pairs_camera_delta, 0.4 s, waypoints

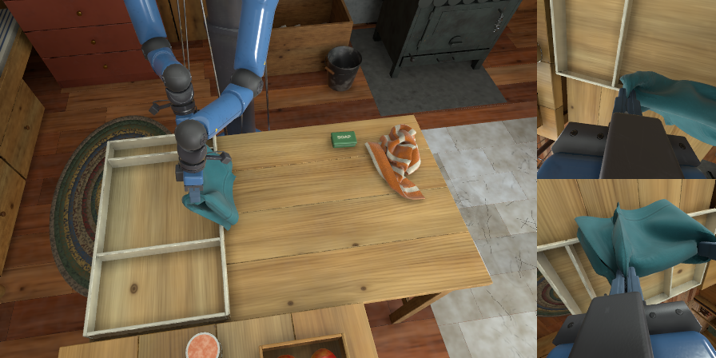R -239 -104 1118, 6 78 63, 15 61 -78, 8. L -211 51 1021, -10 71 70, -15 -71 69, 5. Base. Camera 1107, 0 -53 -85

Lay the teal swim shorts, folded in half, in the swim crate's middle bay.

R: position x=-86 y=+29 z=+23 rotation rx=+3.2 ry=-0.3 rz=+1.1 grip=-4 | L: position x=-86 y=+28 z=+24 rotation rx=-0.2 ry=-1.6 rz=+1.3 grip=+2 | base forward=+0 left=+0 turn_left=+0.0
